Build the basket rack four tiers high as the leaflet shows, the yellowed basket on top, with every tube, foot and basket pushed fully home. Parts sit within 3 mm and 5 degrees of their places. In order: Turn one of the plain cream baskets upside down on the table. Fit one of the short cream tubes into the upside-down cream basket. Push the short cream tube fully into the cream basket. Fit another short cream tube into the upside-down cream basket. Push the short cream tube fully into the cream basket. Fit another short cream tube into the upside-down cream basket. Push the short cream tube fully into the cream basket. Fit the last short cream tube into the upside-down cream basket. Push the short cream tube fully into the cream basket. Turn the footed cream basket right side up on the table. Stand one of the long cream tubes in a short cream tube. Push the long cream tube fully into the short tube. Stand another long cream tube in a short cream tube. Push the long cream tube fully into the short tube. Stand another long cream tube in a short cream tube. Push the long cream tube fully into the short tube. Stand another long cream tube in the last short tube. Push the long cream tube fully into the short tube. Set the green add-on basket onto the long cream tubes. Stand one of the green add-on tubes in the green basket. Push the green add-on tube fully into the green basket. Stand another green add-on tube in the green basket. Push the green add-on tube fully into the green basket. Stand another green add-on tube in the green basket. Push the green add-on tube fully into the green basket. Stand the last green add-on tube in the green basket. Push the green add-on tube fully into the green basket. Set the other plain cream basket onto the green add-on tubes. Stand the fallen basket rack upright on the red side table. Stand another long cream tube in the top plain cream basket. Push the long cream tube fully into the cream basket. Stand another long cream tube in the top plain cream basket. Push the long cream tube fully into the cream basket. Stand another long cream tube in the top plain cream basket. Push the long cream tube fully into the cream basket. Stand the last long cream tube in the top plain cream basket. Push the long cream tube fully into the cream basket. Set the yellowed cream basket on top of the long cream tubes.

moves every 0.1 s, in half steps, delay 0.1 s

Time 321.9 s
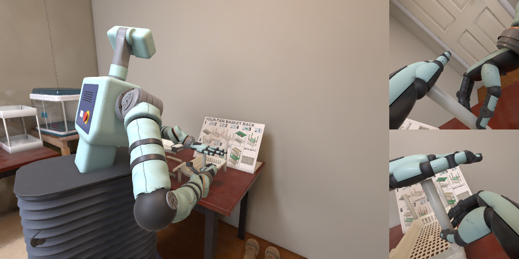C513 R511593451473530591592481534012t513523605i520550605m505547606e475563339 L515585448544588483417547531024t547413562i522382584m503371586e435563524

L498508499
R499498502t501516494i498494498 L497508501501500498500
R499500502 L499510502
R500502500 L500512500499500497500
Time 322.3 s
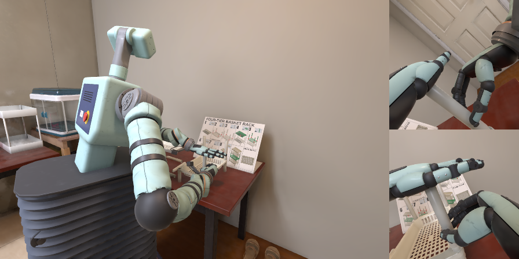C513 R512593451473530591592482534012t513523604i520550605m505547606e475563339 L515588448544588483417547531024t547413562i522382584m503371586e434565524

R500506500 L500518500
R500508500 L501522503
R502508501 L501522503e497504501
L501518503
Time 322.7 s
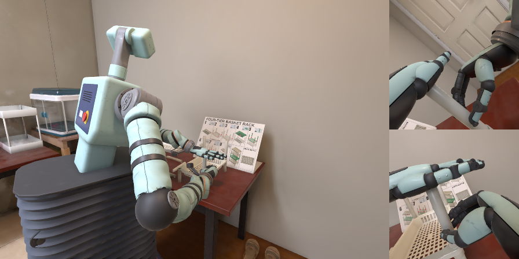C513 R512595451473531591592482534012t512523604i519550605m505547606e476563339 L515590448545588483418548531024t547413562i522382584m503371586e433566523

R502500501 L500518504499500497500
L500520504
R502500501 L502520505
Rt500516496m500492496 L505520509
